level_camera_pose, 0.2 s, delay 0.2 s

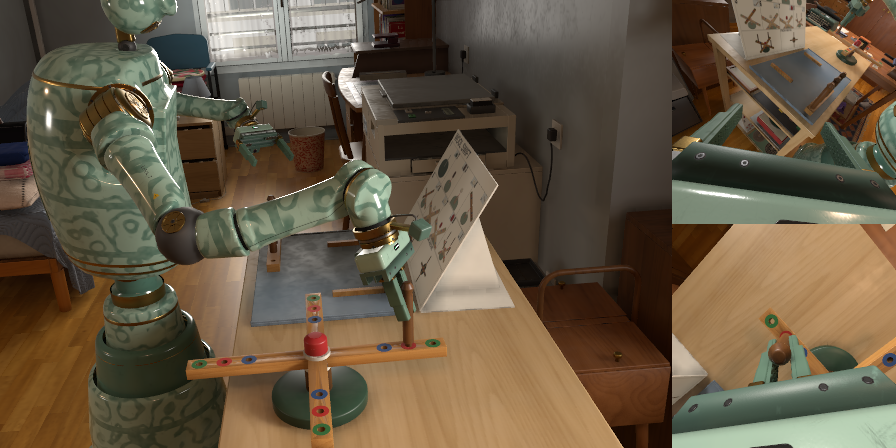R 77 551 973, 29 95 -14, -44 0 -90, 16. L -209 539 1828, 51 47 -72, -78 -11 -62, 110. Base. Camera 1486, -2 38 93, 100 6 0
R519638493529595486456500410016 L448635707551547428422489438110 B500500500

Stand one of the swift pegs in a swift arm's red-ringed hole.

R519639493529595486456500410000
